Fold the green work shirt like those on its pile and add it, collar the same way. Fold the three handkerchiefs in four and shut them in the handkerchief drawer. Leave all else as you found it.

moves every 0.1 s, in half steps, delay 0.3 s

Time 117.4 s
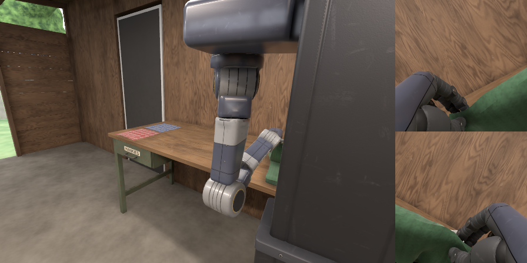C515 R645574433516573566541434563002t520543623i521561627m504559626r487553622l472554610e669554316 L598574458537574556470567432001t509453621i522440626m504435627r487447622l472445609e521573355

R489520480504500498500 L489522480
hold
R498500500500500500500
hold
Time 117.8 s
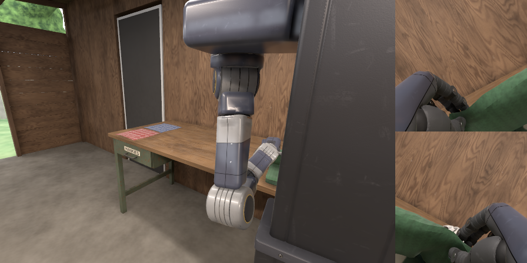C515 R642581426518570570540430559002t520543623i521561627m504559626r487553622l472554610e665556310 L595581451539571559472570435000t509453621i522440626m504435627r487447622l472445609e523569341

hold
hold
hold
hold
hold
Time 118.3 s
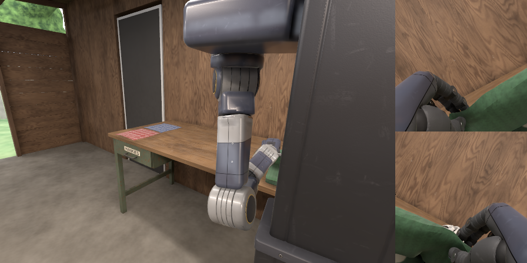C515 R641581427518570570540430559002t520543623i521561627m504559626r487553622l472554610e665556310 L595581452539571559472570435000t509453621i522440626m504435627r487447622l472445609e523569341

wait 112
Le492502506
Le486504509
Le481504513
Le479504515
Le479504515
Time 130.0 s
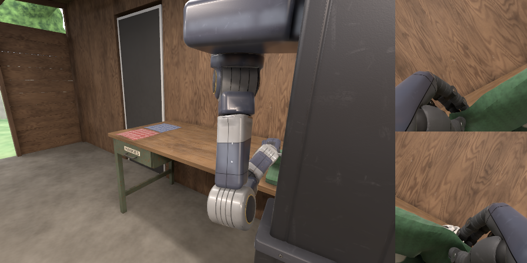C515 R642581427518570569540430559002t520543623i521561627m504559626r487553622l472554610e665556310 L595581452539571559472570435000t509453621i522440626m504434627r487447622l472445609e521569342

Le479506517
R498500496 L496500496502500500500e479504513
R494508490502500498500 L492508490502500498500e490496492
R489516482504500498500 L489516484504500498500e505488468
